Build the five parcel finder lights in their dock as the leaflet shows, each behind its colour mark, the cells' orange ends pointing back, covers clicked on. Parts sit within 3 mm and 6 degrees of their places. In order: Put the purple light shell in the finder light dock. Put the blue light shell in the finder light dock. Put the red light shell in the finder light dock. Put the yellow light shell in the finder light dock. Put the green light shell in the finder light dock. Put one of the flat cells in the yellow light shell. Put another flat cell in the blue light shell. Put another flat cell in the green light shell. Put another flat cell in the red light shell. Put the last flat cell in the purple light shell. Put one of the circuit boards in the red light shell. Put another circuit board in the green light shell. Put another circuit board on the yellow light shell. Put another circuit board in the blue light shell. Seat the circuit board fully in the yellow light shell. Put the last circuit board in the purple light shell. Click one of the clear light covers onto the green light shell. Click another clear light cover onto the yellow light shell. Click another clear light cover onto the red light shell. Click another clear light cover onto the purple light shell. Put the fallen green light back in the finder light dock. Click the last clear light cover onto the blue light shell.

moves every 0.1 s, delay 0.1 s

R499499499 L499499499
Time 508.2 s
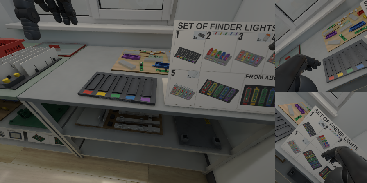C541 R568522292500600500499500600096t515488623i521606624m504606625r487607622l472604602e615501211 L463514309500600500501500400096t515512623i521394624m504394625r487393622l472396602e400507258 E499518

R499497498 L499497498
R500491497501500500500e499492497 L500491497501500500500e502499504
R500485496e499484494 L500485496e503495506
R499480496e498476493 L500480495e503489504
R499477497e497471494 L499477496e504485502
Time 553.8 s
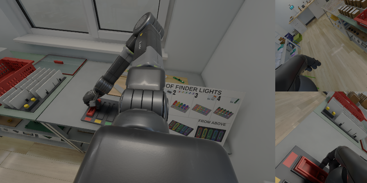C547 R437647349500600500402500521023t515521624i515571625m506545562r490542556l478541551e512544368 L369525217500600500599500485096t515512623i521394624m504394625r487393622l472396602e414529158 E419547

hold
hold
Rm500499505r500500503l501498502
R500497499i500501500m500498507r500499504l500498505
R500486499m500499508r500499507l500499504
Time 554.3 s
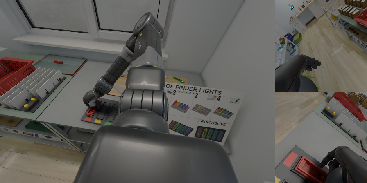C547 R437647349501600500402501521027t515518624i515575625m506544565r490542558l479540552e512543368 L369525217500600500599500485096t515512623i521394624m504394625r487393622l472396602e414529158 E419547

R502473501m500500506l500499506
R514469512500499500500m500500505r500499504
R528473524500498500500r500500502l501500504
R541483535500496500500r500500502
R549492540500495500500
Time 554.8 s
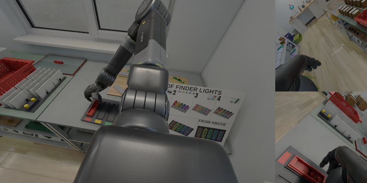C547 R445636356500600500402500519027t515518624i515575625m506543574r490540565l479539559e519526361 L369525217500600500599500485096t515512623i521394624m504394625r487393622l472396602e414529158 E419547

R554498540500493500500
R555500536500491500500
R556500533500488499500
R557500531500487499500
R559499529500485499500
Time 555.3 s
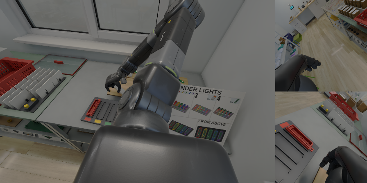C548 R472635375500600501400500503027t515518624i515575625m506543574r490541566l479539560e542528353 L369525217500600500599500485096t515512623i521394624m504394625r487393622l472396602e413529158 E419547

R559499526499483500500e527513489
R560499522499480500500e521515492
R562500520500478499500e515515495
R562499516500477499500
R563499514500475499500
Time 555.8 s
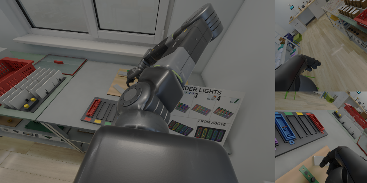C548 R504635387500600500405500469027t515518624i515575625m506543574r490541566l479539560e553535349 L369525217500600500599500485096t515512623i521394624m504394625r487393622l472396602e413529158 E419547

R563499511500473499500
R563499508500471499500
R563499504500469499500
R564499502500468499500e498518507
R563499499500467499500
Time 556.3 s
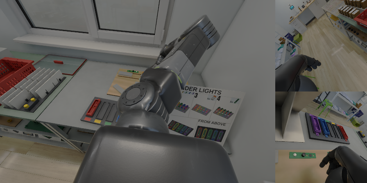C548 R537635391500600500431500427027t515518624i515575625m506543574r490541566l479539560e553543351 L369525216500600500599500485096t515512623i521394624m504394625r487393622l472396602e413529158 E419547

R562501496500466499500
R555507494500469499500
R543513495500474499500
R526518497500482499500
R511519499500491499500e500521501
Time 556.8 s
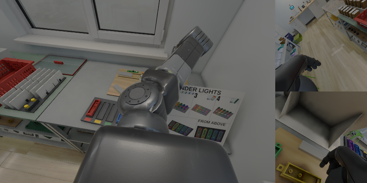C547 R566640389499600500476500403027t515518624i515575625m506543574r490541566l479539560e552551353 L368525216500600500599500485096t515512623i521394624m504394625r487393622l472396602e413529158 E419547

R502512500
R500504499
hold
hold
hold
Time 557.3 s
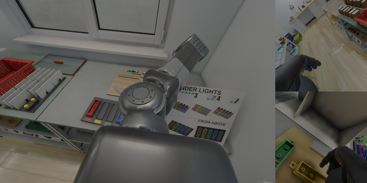C548 R568644389500600500481500402027t515518624i515575625m506543574r490541566l479539560e553555353 L368525216500600500599500485096t515512623i521394624m504394625r487393622l472396602e413529158 E419547

hold
hold
R498498499
R497498499
hold
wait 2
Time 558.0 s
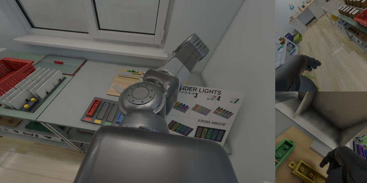C547 R567644389500600500481500402027t515518624i515575625m506543574r490541566l479539560e553554353 L368525216500600500599500485096t515512623i521394624m504394625r487393622l472396602e413529158 E419547

R499503499500499500500
R499506499
R499508500e502513498
R499507499e504513497
R499506499e503512498
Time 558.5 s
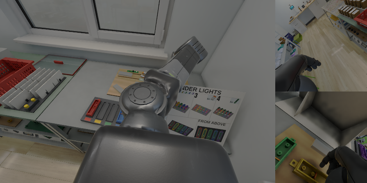C548 R567647389500600500481500402027t515518624i515575625m506543574r490541566l479539560e554558352 L368525216500600500599500485096t515512623i521394624m504394625r487393622l472396602e413529158 E419547

R499504499e501508498
R499503499e501507498
Re502506498
R499499499
hold
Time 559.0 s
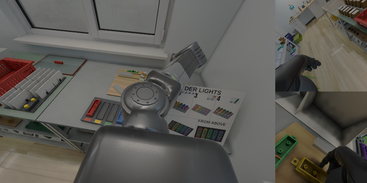C547 R567650389500600500481500402027t515518624i515575625m506543574r490541566l479539560e555562352 L368525217500600500599500485096t515512623i521394624m504394625r487393622l472396602e413529158 E419547

hold
Rt500503500i500498500
Rt500505500i500496500
Ri500496500
Rt500504500i500496500
Rt500504500i500496500
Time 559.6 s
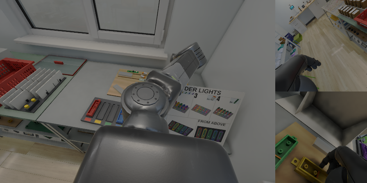C547 R567650389500600500481500402020t516523624i515572625m507543574r490541566l479539560e555562352 L368525216500600500599500485096t515512623i521394624m504394625r487393622l472396602e413530158 E419547

Rt500499500i499500500
Rt500505499i501495499m500500499l500500499
Rt500511497i501489497m500500497r500500497l500500497
Rt501516496i502485496
Rm500500497
Ri502485497m500500497r500500497l501501498
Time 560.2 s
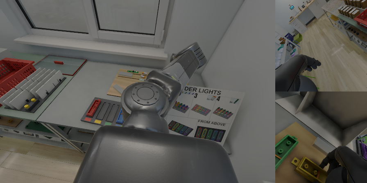C547 R567650389500600500481500402018t515524624i515570625m507543571r490541563l479539557e555562352 L368525216500600500599500485096t515512623i521394624m504394625r487393622l472396602e413530157 E419547

Rm500500497l501501498
Rm500500497r500500497l501501498
Rm500500497r500500497l500500498
R499492499
R499479499m500500497r499501497l500500498
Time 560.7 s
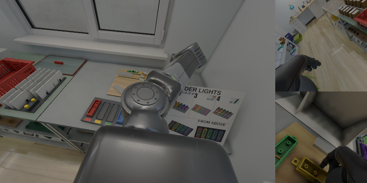C548 R567649389500600500481500402018t515524624i515570625m507544566r491541559l479540554e555561351 L368525216500600500599500485096t515512623i521394624m504394625r487393622l472396602e413530157 E419547

R491469495500497500500
R476466490500491500500
R459473484500485500500m500501498r500501499l500501499
R447483479500481500500e498467494
R441492476500478500500e495478498
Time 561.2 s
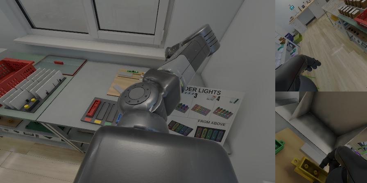C547 R553636384500600500500500400018t515524624i515570625m507544563r490542557l478541552e556543349 L368525216500600500599500485096t515512623i521394624m504394625r487393622l472396602e413529158 E419547

R439497476500477500500r500501499l500501499e491487503
R440499476500477500500e487493508
R439499476499477501500e484498512
R439499476499477501500e481503515
R440499476500478500500e478507517
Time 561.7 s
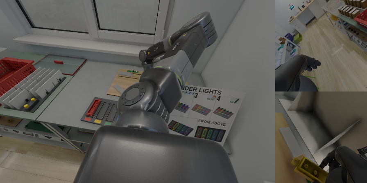C547 R519635371500600500544500410018t515524624i515570625m507545563r490543556l478542551e550539353 L369525217500600500599500485096t515512623i521394624m504394625r487393622l472396602e413529158 E419547

R439499475500477500500e474512519
R440498476500478500500e469517521
R440499476499477500500e465521522
R440499476499477500500e459525522
R440499476500477501500e457529519
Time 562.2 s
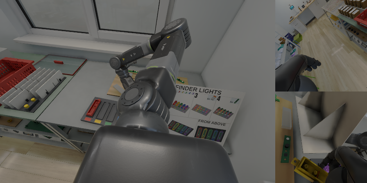C547 R491635360501600500574499432018t515524624i515570625m507545563r490543556l478542551e533548363 L369525217500600500599500485096t515512623i521394624m504394625r487393622l472396602e413529158 E419547

R440499476500477501500e451531517
R441499476500478500500
R440499477500478500500
R445504478500479500500
R453510480500482501500
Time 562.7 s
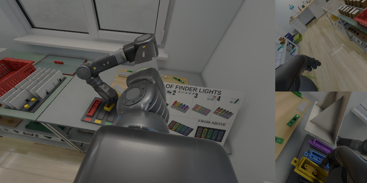C547 R461636349501600500594499467018t515524624i515570625m507545563r490543556l478542551e505564369 L368525217500600500599500485096t515512623i521394624m504394625r487393622l472396602e414529158 E419547

R467516486501487501500
R484519493
R496516497500498500500
R501508499
hold
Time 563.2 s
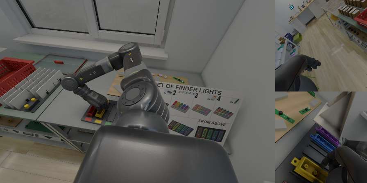C547 R452644345501600500598499478018t515524624i515570625m507545563r490543556l478542551e494571368 L369525217500600500599500485096t515512623i521394624m504394625r487393622l472396602e414529158 E419547

hold
hold
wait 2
R502498499
hold
hold
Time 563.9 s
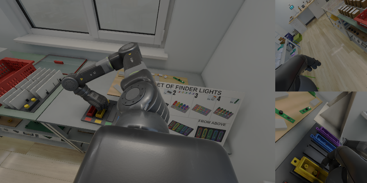C547 R452644345500600500598500478018t515524624i515570625m507545563r490543556l478542551e495571368 L368525217500600500599500485096t515512623i521394624m504394625r487393622l472396602e414529158 E419547

hold
R501503499
R501506499
R501507499
R501506499
R501504499501500501500
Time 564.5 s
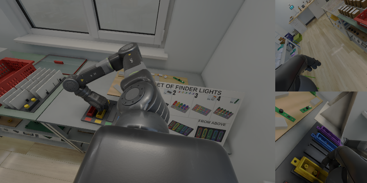C547 R453647345500600500598500478018t515524624i515570625m507545563r490543556l478542551e494572367 L368525217500600500599500485096t515512623i521394624m504394625r487393622l472396602e414529158 E419547

R501502499
hold
hold
Rt501511498i501489498
Rt500504499i500496499
Rt500499500i500501500
